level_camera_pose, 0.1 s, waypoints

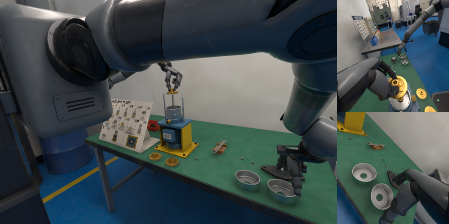R 364 375 434, -1 100 0, 29 0 96, 96, tips 17 -12 122, 29 104 124, 6 105 125, -13 40 66. L 15 109 847, -17 91 -37, -91 0 41, 6, tips 17 -30 123, 25 -60 124, 6 -45 63, -14 -43 56. Base. Camera 456, -2 27 96, 100 8 0
R591594358499600500529500596096t500500500i500500500m500500500r500500500 L504527462483591463409500541006t500500500i500500500m500500500r500500500 B500500500

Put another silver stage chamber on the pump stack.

R591594358499600500530500596096i500499500r500500499 L504528462483591463409500541000t502487497i499512495
